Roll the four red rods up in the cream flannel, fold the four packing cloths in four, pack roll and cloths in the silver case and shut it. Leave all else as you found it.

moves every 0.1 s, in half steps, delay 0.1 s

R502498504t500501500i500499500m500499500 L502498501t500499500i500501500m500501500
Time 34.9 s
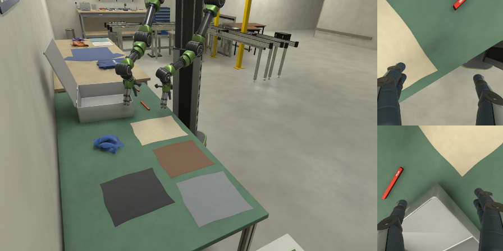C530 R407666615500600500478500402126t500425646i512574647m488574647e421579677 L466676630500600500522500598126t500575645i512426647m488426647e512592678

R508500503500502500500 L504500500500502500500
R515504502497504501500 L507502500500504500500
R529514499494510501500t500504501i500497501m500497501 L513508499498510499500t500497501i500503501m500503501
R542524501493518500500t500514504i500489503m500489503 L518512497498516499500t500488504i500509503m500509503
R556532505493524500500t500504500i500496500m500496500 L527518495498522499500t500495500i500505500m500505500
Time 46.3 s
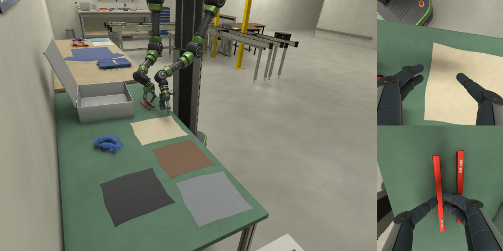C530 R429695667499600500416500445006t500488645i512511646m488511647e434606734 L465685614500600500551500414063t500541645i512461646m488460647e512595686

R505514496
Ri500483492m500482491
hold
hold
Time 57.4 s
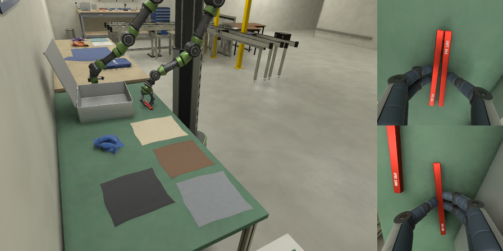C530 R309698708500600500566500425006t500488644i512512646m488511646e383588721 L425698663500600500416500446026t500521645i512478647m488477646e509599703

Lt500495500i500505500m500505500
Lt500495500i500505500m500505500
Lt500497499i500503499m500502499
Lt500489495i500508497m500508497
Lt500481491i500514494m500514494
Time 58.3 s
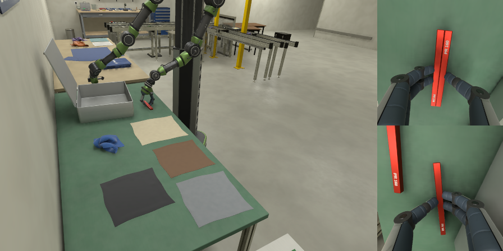C530 R309698708500600500566500425006t500488644i512512646m488511646e383588721 L425698663500600500416500446018t500516644i512481646m488481646e509599703

Lt500481492
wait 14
Lt500482492m500516494
hold
hold
hold
hold
hold
hold
hold
hold
hold
hold
Ri500484493m500484493
hold
R503494502
R504488505 Li500517494
R507482507
R510480511499502502500
R519482519499504502500
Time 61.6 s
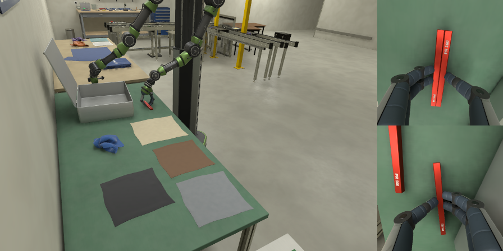C530 R309696709500600500566500425006t500488644i512512646m488511646e388591723 L425698663500600500416500446018t500516644i512482646m488481646e509599703

R527488529499508502500
R539494543500514500500
R550496555500518500500
R557498564500522500500
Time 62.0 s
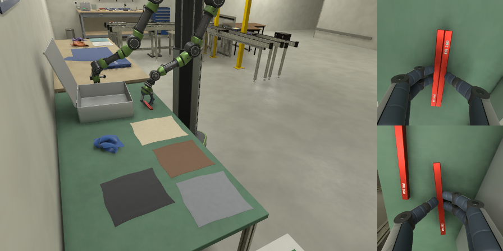C530 R314695714500600499562500421006t500488644i512512646m488511646e397597728 L425698663500600500416500446018t500516644i512482646m488481646e509599703

R561498569500522500500
R554498560500520500500
R546500550500516500500
R531504534500510500500
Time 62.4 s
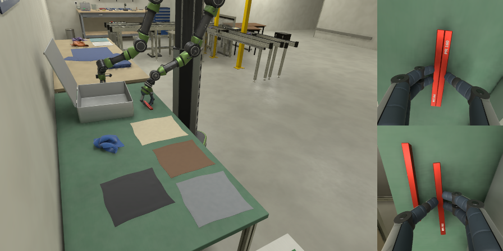C530 R323695724500600499552500415006t500488644i512512646m488511646e408602733 L425698663500600500416500446018t500516644i512482646m488481646e509599703

R519508522500506500500
R511510512
R507512507500502500500
R507508504
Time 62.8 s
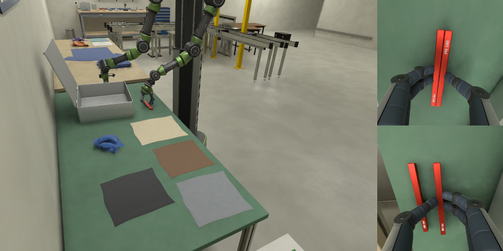C530 R326697728500600499549499413006t500488644i512512646m488511646e409602735 L425698663500600500416500446018t500516644i512482646m488481646e509599703

R503504502t500515494i500486494m500486494
Rt500506498i500494498m500494498
Rt500499500i500501500m500501500
Rt500498500i500502500m500502500 Lt500482493
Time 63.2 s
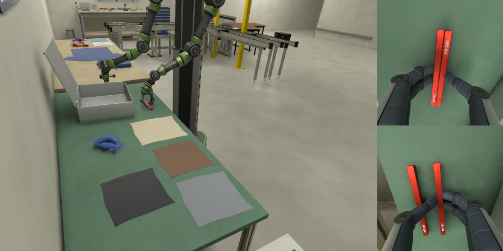C530 R326698728500600499548499412007t500487645i512512646m488512646e409602734 L425698663500600500416500446018t500516644i512482646m488481646e509599703

Rt500497500i500503500m500503500
Rt500497500i500504500m500504500
Rt500495500i500505500m500505500
hold
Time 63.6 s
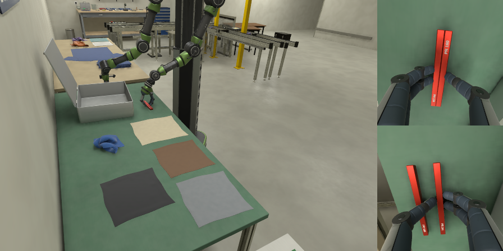C530 R326698728500600499548499412014t500484645i512515646m488515647e409602734 L425698663500600500416500446018t500517645i512482646m488481646e509599703

Rm500503500
hold
hold
hold
R503490502
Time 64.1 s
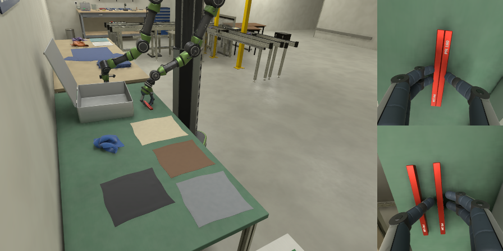C530 R326698728500600499548499412021t500480645i512519646m488519647e409602734 L425698663500600500416500446018t500517645i512482646m488481646e509599703

R502482501t500498500i500501500m500501500
R502476501
R501476503t500497500i500503500m500503500
R500482504m500502500
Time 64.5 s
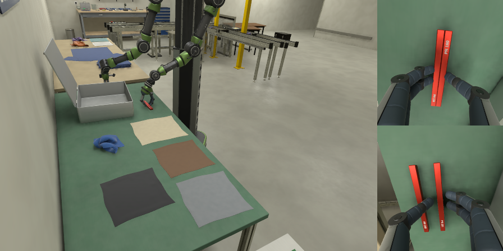C530 R326695728500600499548499412024t500478645i512520646m488520647e411603735 L425698663500600500416500446018t500517645i512482646m488481646e509599703

R497490505t500496500i500505500m500505500
R497496505
R494496506t500496500i500504500m500504500
R493496507t500495500i500505500m500505500
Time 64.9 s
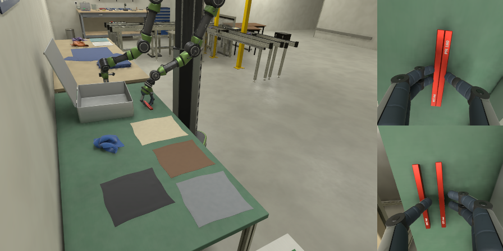C530 R325694729500600499548499413032t500475645i512524646m488524647e410603735 L425698663500600500416500446018t500517645i512482646m488481646e509599703

R492496509
R492498509t500493500i500507500m500507500
R490498508t500496500i500504500m500504500
R490498508t500492500i500508500m500508500
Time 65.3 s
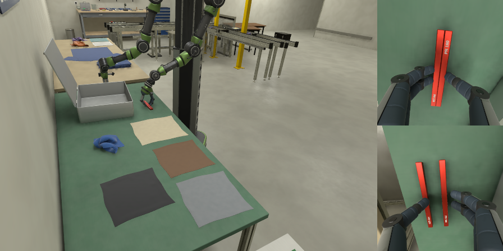C530 R323694730500600499548499412045t500468645i512530647m488530647e409602735 L425698663500600500416500446018t500517645i512482646m488481646e509599703

R491498506t500496500i500504500m500504500
R491498506t500492500i500508500m500508500
R494498506t500497500i500504500m500504500
R497498505t500493500i500507500m500507500
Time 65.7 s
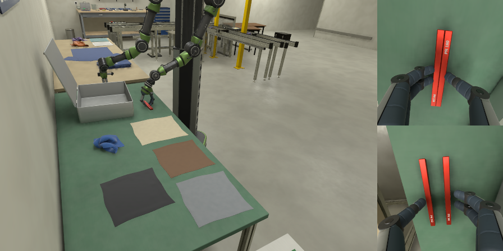C530 R322694731500600499548499412058t500461645i512537647m488537647e407602735 L425698663500600500416500446018t500517645i512482646m488481646e509599703

R498498503t500497500i500504500m500504500
Rt500495500i500505500m500505500
R501500503
hold
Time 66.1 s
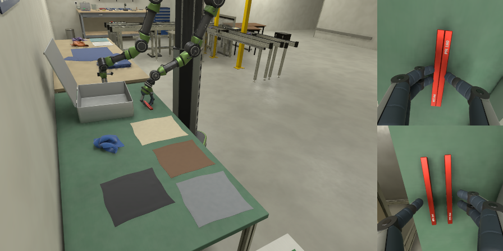C530 R321694731500600499548499412068t500457645i512542647m488542647e406602735 L425698663500600500416500446018t500517645i512482646m488481646e509599703

hold
hold
R502502501
R502508501
R502514501
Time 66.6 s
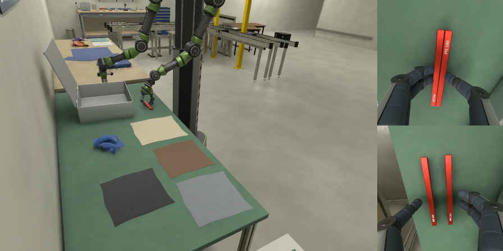C530 R321695731500600499548499412069t500456645i512543647m488543647e406601735 L425698663500600500416500446018t500517645i512482646m488481646e509599703

R502516501
R503516499
R503512499
R504508500
